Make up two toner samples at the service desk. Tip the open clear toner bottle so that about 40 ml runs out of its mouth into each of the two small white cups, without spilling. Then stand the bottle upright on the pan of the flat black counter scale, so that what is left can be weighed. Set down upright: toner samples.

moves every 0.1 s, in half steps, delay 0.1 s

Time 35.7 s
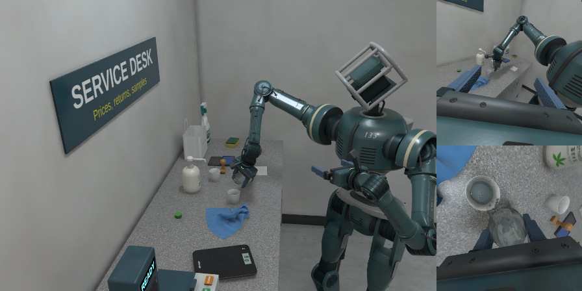C523 R512717658470590532435456562056e545616693 L584642548462510592593504537110e652695507

hold
hold
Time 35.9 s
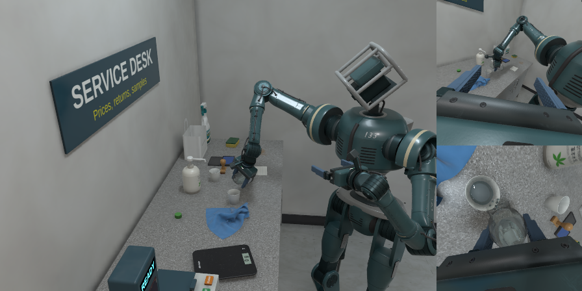C523 R512717658470590532435456562056e545616693 L584642548462510592593504537110e652695507

hold
hold
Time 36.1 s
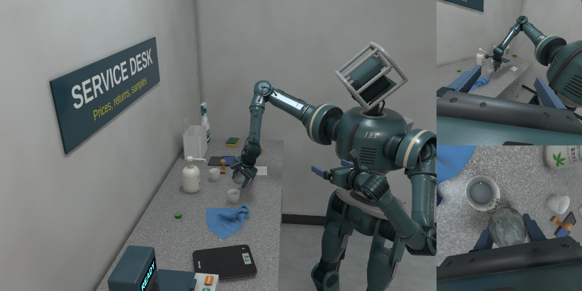C523 R512717658470590532435456562056e545616693 L584642548462510592593504537110e652695507

hold
hold
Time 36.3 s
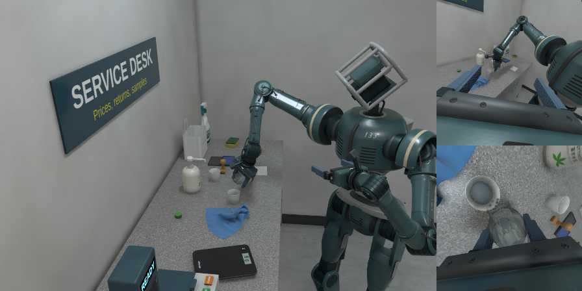C523 R512717658470590532435456562056e545616693 L584642548462510592593504537110e652695507

hold
R499496506498504500500
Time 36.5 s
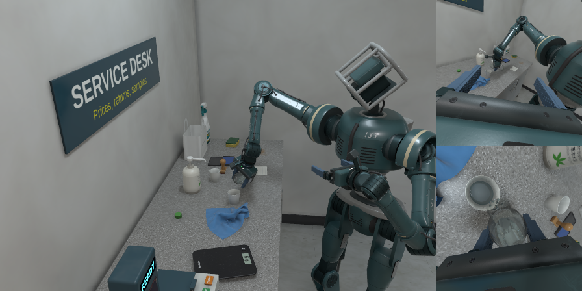C523 R512717658470590532435456562056e545616693 L584642548462510592593504537110e652695507

R497492512498510498500
R494488523496518498500
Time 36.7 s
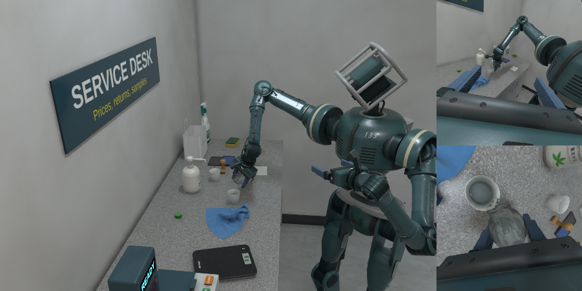C523 R512717659470590532435457563056e545616694 L584642548462510592593504537110e652695507

R491486531494524499500
R488486541494528499500
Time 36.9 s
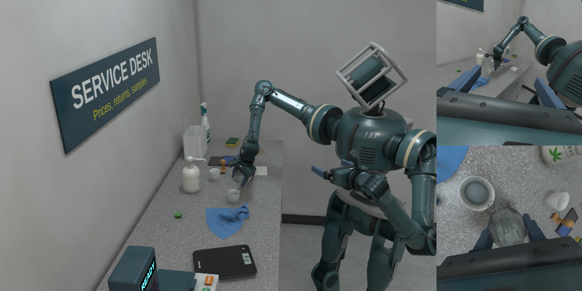C523 R511716661473591532439458567056e547616696 L584642548462510592593504537110e652695507

R486488547492532497500
R484490550492536497500
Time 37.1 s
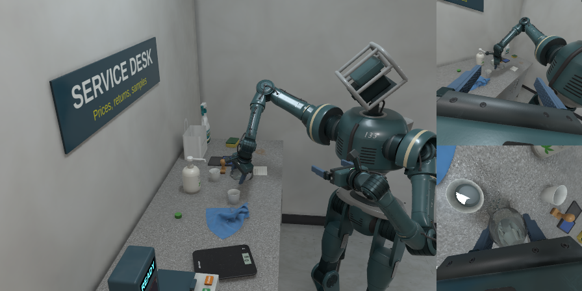C523 R510714665477592532446460574056e549617700 L584642548462510592593504537110e652695507

R485492552492536497500
R485494552494536497500
